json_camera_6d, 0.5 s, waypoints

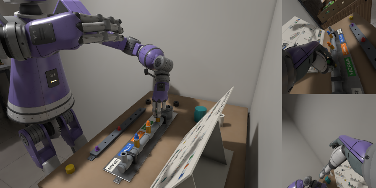R -99 -136 404, 52 -15 84, 83 -13 -54, 96, tips 15 -12 123, 21 106 124, 4 106 125, -13 107 122. L 76 85 810, 5 91 42, 20 -42 89, 23, tips 16 -27 124, 25 -65 125, 5 -65 125, -10 -42 57. Base. Camera 1356, -4 -91 -42
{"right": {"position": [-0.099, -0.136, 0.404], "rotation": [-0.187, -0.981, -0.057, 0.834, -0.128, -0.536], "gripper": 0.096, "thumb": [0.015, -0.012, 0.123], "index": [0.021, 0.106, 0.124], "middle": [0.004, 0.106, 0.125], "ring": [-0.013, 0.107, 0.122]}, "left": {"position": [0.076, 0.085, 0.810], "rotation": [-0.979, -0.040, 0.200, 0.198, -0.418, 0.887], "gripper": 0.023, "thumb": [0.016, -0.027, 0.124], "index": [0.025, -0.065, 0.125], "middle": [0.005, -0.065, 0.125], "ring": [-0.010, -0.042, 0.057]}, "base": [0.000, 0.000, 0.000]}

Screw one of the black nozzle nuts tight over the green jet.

{"right": {"position": [-0.099, -0.137, 0.404], "rotation": [-0.187, -0.981, -0.056, 0.834, -0.128, -0.536], "gripper": 0.096, "thumb": [0.015, -0.012, 0.123], "index": [0.021, 0.106, 0.124], "middle": [0.004, 0.106, 0.125], "ring": [-0.013, 0.107, 0.122]}, "left": {"position": [0.076, 0.085, 0.810], "rotation": [-0.324, -0.377, 0.868, 0.945, -0.176, 0.277], "gripper": 0.009, "thumb": [0.017, -0.043, 0.119], "index": [0.023, -0.055, 0.122], "middle": [0.005, -0.056, 0.122], "ring": [-0.010, -0.043, 0.056]}, "base": [0.000, 0.000, 0.000]}
